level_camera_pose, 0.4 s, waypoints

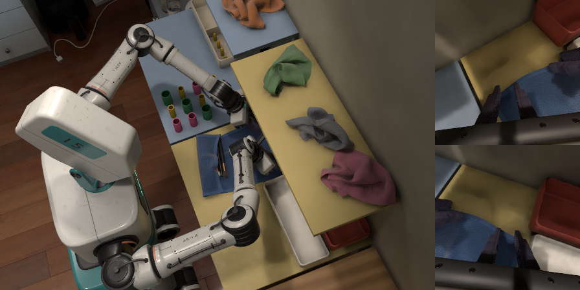R 73 1481 713, 42 87 26, 53 0 -85, 32. L 32 1482 852, 50 87 -3, -7 0 -100, 32. Base. Camera 1515, -8 88 47, 100 9 0
R518870428542587526553500415032 L508870463550587497493500400032 B500500500

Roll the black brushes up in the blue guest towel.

R518874428542587527554500416032 L508874463
